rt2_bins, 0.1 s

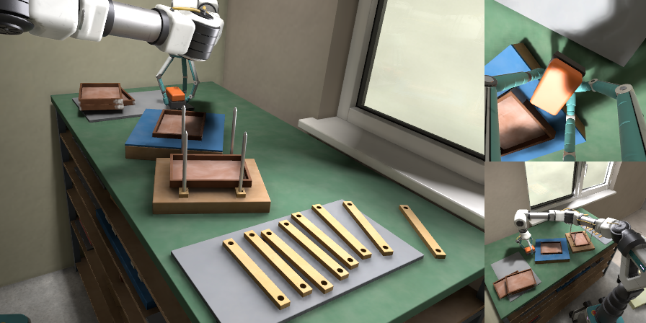R 573 -498 859, -10 3 -99, 34 -94 -7, 36, tips 0 -42 199, 6 14 194, -5 14 193. Base. Camera -722 -491 1290, 88 -16 -44, -14 -99 8

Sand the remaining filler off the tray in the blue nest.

0 118 134 128 126 134 134 224 128 128 128 128 128 128 128 128 128 128 128 128
